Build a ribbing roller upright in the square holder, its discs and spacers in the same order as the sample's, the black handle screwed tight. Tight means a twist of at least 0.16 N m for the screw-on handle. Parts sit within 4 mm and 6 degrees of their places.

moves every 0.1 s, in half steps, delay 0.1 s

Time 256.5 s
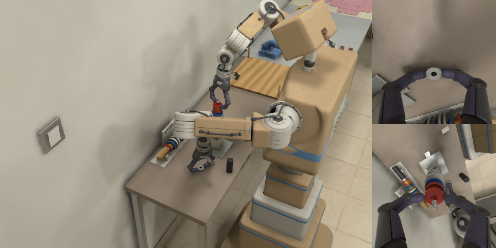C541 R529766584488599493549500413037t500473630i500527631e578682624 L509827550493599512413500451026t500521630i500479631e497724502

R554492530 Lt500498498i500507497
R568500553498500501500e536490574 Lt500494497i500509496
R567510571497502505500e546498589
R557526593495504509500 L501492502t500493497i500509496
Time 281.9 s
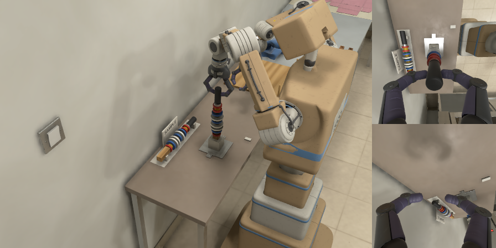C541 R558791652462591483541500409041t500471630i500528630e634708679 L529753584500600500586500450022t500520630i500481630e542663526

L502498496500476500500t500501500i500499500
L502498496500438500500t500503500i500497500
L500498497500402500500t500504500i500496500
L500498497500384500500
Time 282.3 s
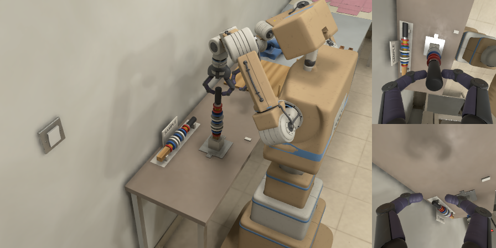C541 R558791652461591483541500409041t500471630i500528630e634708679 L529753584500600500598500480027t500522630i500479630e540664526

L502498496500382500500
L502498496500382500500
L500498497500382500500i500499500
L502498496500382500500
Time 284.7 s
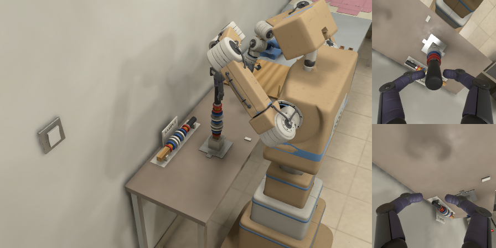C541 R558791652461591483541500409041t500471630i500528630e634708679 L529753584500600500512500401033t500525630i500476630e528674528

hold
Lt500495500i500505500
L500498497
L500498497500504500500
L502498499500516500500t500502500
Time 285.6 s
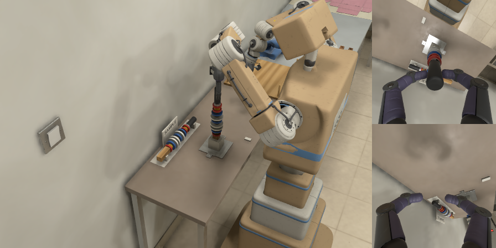C541 R558791652462591483541500409041t500471630i500528630e634708679 L529753585500600500485500401023t500521629i500482629e530673528

L502496496501620502500t500488495i500517492
L502496496501618502500
L500496497502620499500
L500498497500618500500
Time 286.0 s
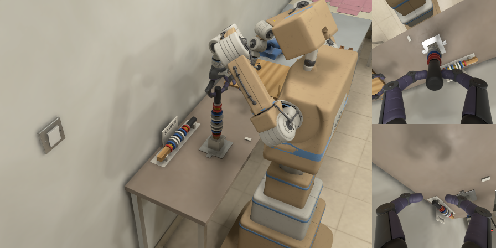C541 R558791652461591483541500409041t500471630i500528630e634708679 L529753585500600500414500448022t500520629i500482630e534668527

L500498497500620500500
L502498496500620500500
L502498496502616499500e510496499
L502498496503620500500e503500500
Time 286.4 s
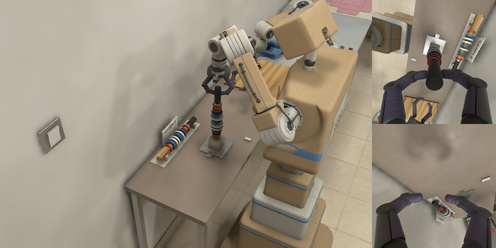C541 R558791652462591483541500409041t500471630i500528630e634708679 L529753585500600500405500532022t500520629i500482630e538666527

L500498497501618502500e500502503
L500498497501618502500e501502504
L500498497500620500500e501502504
L502498496500618500500e501502504
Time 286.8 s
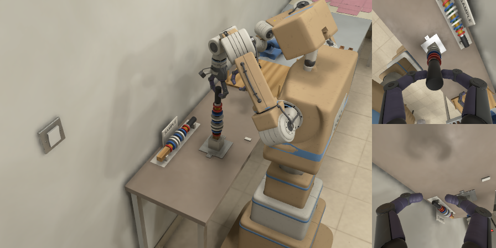C541 R558791652461591483541500409041t500471630i500528630e634708679 L529753584500600500464500593022t500520629i500482630e538665526

L502498496500620500500e500502503
L502498496503620500500e500502503
L500498497502620499500e500504503
L500498497500620500500e501504504
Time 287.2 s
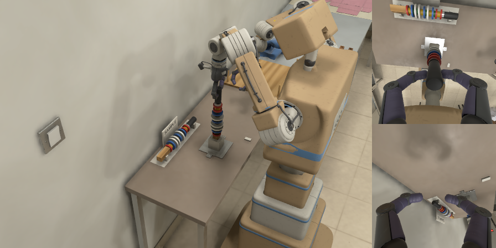C541 R558792652462591483541500409041t500471630i500528630e634708679 L529753584500600500549500587022t500520629i500482630e539665526

L502498499501620502500e501504504
L502498499501618502500e498502504
L502498496500618500500
L502498496500620500500
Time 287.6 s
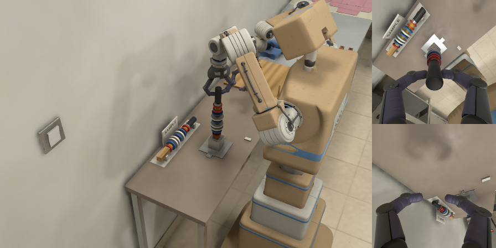C541 R558791652461591483541500409041t500471630i500528630e634708679 L529753585500600500598500518022t500520629i500482630e539665526

L501498494500610500500
L500498497502568499500
L500498497502526499500
hold
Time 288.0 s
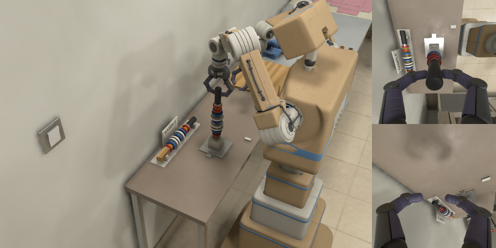C541 R558791652461591483541500409041t500471630i500528630e634708679 L529753584500600500585500448022t500520629i500482630e542663526

hold
L500498497500488500500t500491496i500514494
L500498497500472500500t500497498i500505498
L500498497500438500500t500501500i500499500
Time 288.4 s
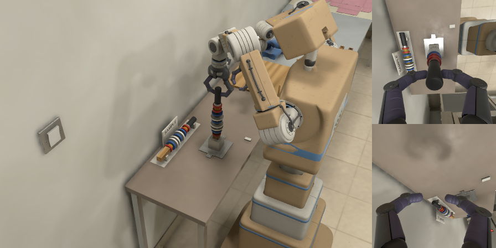C541 R558791652462591483541500409041t500471630i500528630e634708679 L529753584500600500585500448022t500520629i500482630e542663526

L502498496500402500500t500503500i500497500
L502498496500386500500t500505500i500496500
L502498496500382500500
L500498497500382500500t500502500i500497500
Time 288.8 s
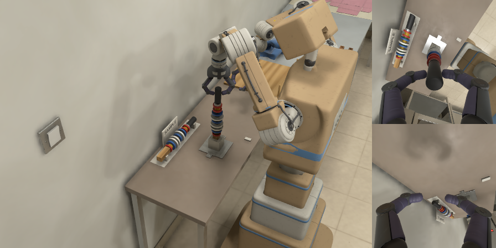C541 R558791652462591483541500409041t500471630i500528630e634708679 L529753584500600500600500509028t500523629i500479630e538665526

L500498497500380500500
L502498496500380500500
L502498496498382501500
L502498496500380500500
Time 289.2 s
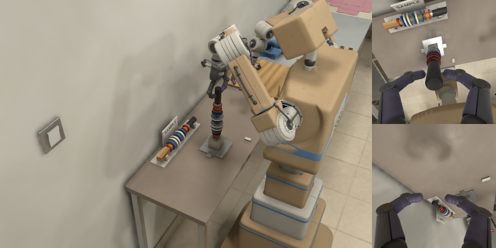C541 R558791652462591483541500409041t500471630i500528630e634708679 L529753585500600501557499582033t500525629i500476630e533669527

L500498497500380500500
L500498497499382498500
L502498496499382498500e496514511
L502498496498380501500e502506506
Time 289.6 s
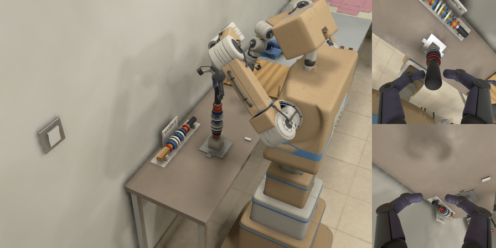C541 R558791652461591483541500409041t500471630i500528630e634708679 L529753585500600500472500596033t500525629i500476630e529673528

L502498496498382501500e504506507
L503498497500382500500e502504506
L503498497500380500500e503500503
L500498497500382500500e503500503
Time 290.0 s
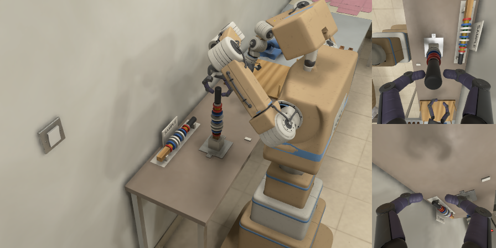C541 R558791652462591483541500409041t500471630i500528630e634708679 L529753585500600500408500539033t500525629i500476630e529674528

L500498497500382500500e503502503
L502498496500378500500e501504504
L502498496500380500500e501502504
L502498496500380500500e500504503
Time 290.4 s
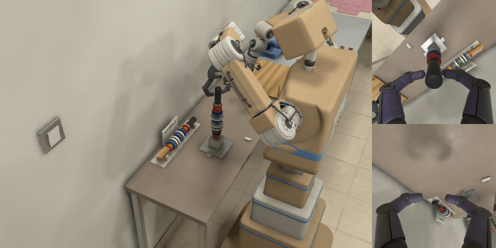C541 R558791652462591483541500409041t500471630i500528630e634708679 L529753585500600500411500454033t500525629i500476630e529673529

L500498497500380500500e504502505
L500498497502380499500e500504503
L502498496502390499500e501500502
L501498494500428500500
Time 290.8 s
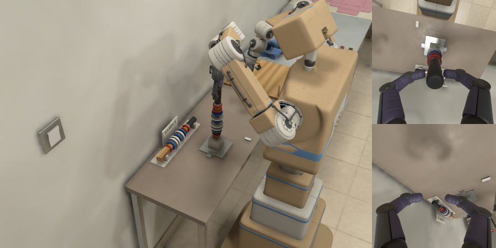C541 R558791652462591483541500409041t500471630i500528630e634708679 L529753585500600500479500402033t500525629i500476630e529674529

L501498494500474500500
L500498497
hold
hold
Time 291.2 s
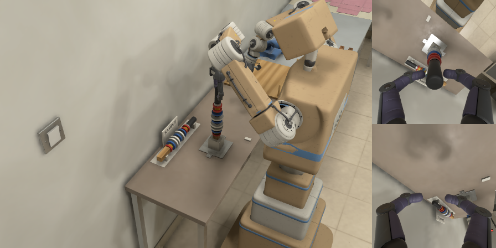C541 R558791652461591483541500409041t500471630i500528630e634708679 L529753585500600500511500401033t500525629i500476630e529674528

L502498496500502500500t500493500i500505500
L503498495500504500500
L502498496500516500500
L502498496500534500500t500502500i500501500
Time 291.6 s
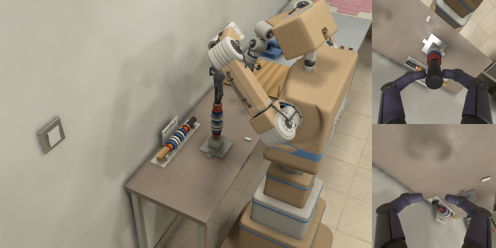C541 R558791652462591483541500409041t500471630i500528630e634708679 L529753585500600500510500400025t500521630i500479630e529674528

L502498496501568502500t500498498i500507497
L502498496501602502500t500493496i500514493e517482496
L500496497500614500500t500489494i500518490
L500496497500616500500
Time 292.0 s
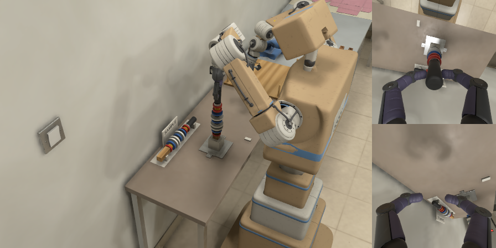C541 R558791652462591483541500409041t500471630i500528630e634708679 L529753584500600500462500407023t500521629i500481630e531671527

L500496497502618499500t500488494i500517491
L502496496500620500500e524482498
L502496496500620500500
L502496496500618500500i500518491
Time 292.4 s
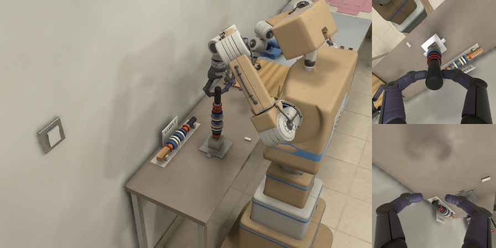C541 R558791652462591483541500409041t500471630i500528630e634708679 L529753584500600500405500470022t500520629i500481630e536667527

L500498497502618499500
L500498497503618500500e504500502
L500498497501618502500e497504503
L500498497500620500500e497506505
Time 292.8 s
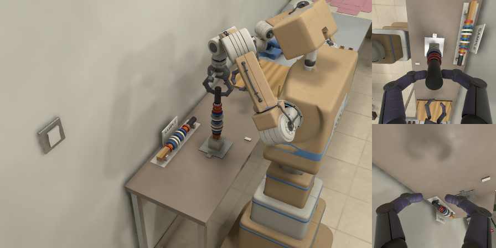C541 R558791652462591483541500409041t500471630i500528630e634708679 L529753584500600500415500553022t500520629i500481630e539665526

L502498496500620500500e498504504
L502498496501622502500e500504503
L502498496501618502500e500502503
L500498497500618500500e501502504
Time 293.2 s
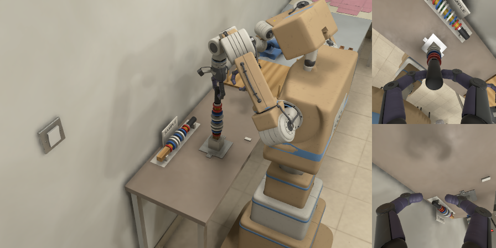C541 R558792652462591483541500409041t500471630i500528630e634708679 L529753584500600500487500599022t500520629i500481630e538665526

L500498497500620500500e501502504
L500498497502622499500e500502503
L500498497502618499500e500502503
L500498497501618502500e500504503
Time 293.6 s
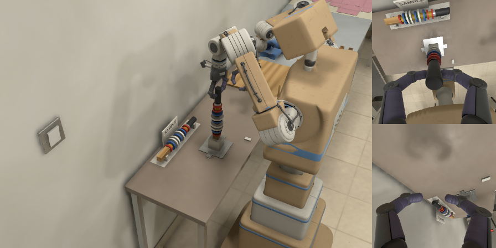C541 R558791652461591483541500409041t500471630i500528630e634708679 L529753584500600500569500573022t500520629i500481630e539665526

L502498496501618502500e500504503
L502498496500618500500
L502498499500620500500
L500498497500612500500
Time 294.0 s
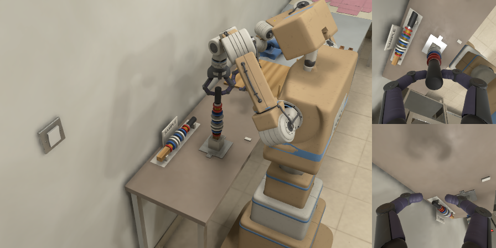C541 R558791652462591483541500409041t500471630i500528630e634708679 L529753584500600500600500495022t500520629i500481630e539665526

L502496496502572499500
hold
hold
hold
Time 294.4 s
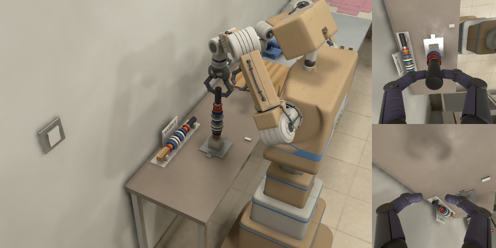C541 R558791652462591483541500409041t500471630i500528630e634708679 L529753584500600500583500444022t500520629i500481630e542663526

L500498497500500500500
hold
L500496497500494500500t500494497i500510496
L500498497500486500500t500500501i500501500
L502498496500458500500t500502500i500498500
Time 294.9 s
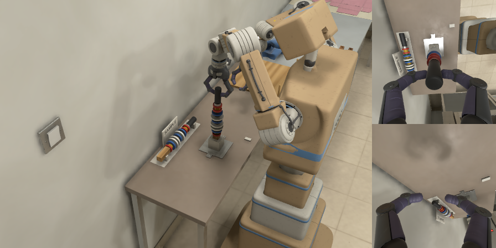C541 R558791652461591483541500409041t500471630i500528630e634708679 L529753584500600500584500445022t500520629i500481630e542663526

L502498496500418500500t500504500i500496500
L500498497500388500500t500504500i500496500
L500498497500380500500t500503500
L502498496500382500500
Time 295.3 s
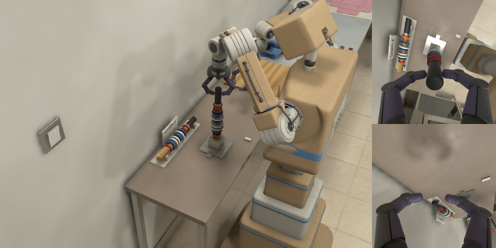C541 R558791652461591483541500409041t500471630i500528630e634708679 L529753585500600500600500496029t500524630i500478630e539665526

L502498496500380500500i500499500
L500498497500382500500
L502498496498378501500
L502498496498380501500
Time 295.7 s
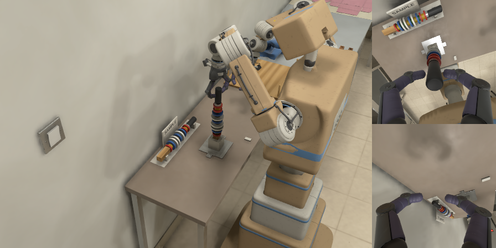C541 R558791652462591483541500409041t500471630i500528630e634708679 L529753585500600501567499574033t500526630i500476631e534668526

L502498496500380500500
L500498497500382500500
L500498497500380500500
L502498496500378500500e496510508
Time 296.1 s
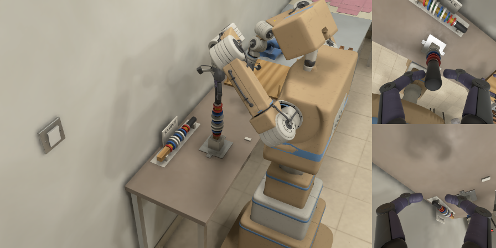C541 R558791652461591483541500409041t500471630i500528630e634708679 L529753585500600500485500599033t500526630i500476631e530673528

L502498496500382500500e502502506
L502498496500380500500e504502507
L502498496499380498500e504502507
L502498496499380498500e505500506
